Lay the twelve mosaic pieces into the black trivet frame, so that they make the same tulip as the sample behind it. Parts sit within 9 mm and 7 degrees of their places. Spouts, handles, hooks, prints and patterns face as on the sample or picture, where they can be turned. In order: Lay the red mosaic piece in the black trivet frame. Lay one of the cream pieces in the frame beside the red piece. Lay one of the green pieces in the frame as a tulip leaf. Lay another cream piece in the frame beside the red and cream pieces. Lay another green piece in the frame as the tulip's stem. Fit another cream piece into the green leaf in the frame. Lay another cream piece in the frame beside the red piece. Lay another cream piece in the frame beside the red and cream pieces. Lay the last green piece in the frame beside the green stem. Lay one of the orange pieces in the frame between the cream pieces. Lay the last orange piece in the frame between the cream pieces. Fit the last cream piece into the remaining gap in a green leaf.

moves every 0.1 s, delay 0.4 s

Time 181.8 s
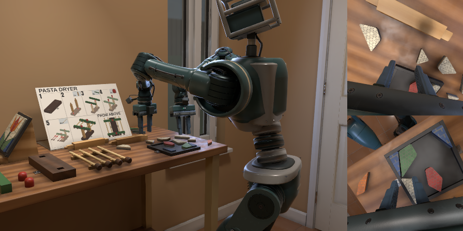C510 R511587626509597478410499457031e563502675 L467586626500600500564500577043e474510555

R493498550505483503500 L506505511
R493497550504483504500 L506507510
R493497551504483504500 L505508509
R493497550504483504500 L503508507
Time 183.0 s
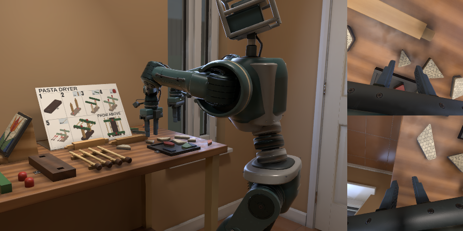C510 R502584686502600499461500408031e574510682 L473592637500600500564500577043e482518565

L499508500
L499516500
L500517500500501500500
L500512500
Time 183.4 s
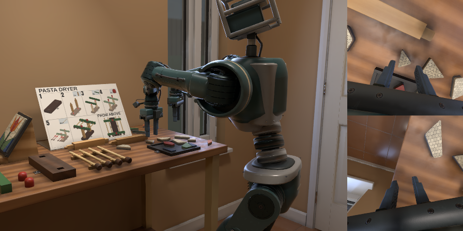C510 R502584688500600500467500406031e575511682 L473592637500600500564500577043e482517565

L500506500
hold
hold
L500500500500500500477
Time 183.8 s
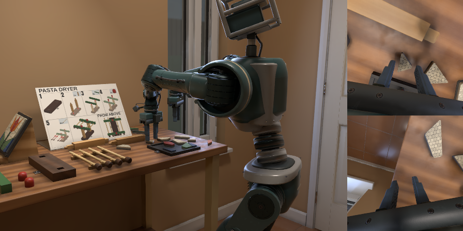C510 R502584688500600500467500406031e575511682 L473597637500600500564500577043e482521566

hold
hold
hold
hold
hold
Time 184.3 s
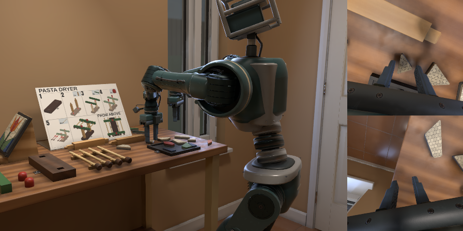C510 R502584688500600500467500406031e575511682 L473598637500600500564500577038e482522566

R494501500500500502500 L500496500
R483502501501499504500 L500490500500500500490
R468503501502499505500 L501481500500502500500
R455504501503500506500e466503489 L504474499500505500500
R447505501503500508500e461506486 L505475497500510500500
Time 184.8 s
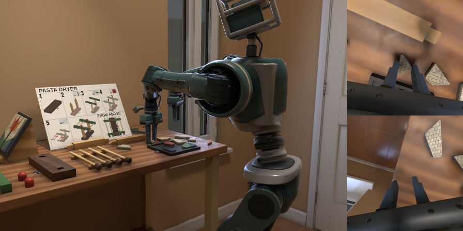C510 R502584688500600500467500406031e575511682 L473598637500600500564500577028e482522566

R444505502503500508500 L507485496500516500500
R444506502503500508500 L508494497500519500500
R444506501503500508500 L509498497500520500500
R448505501503500508500 L510499496500519500500
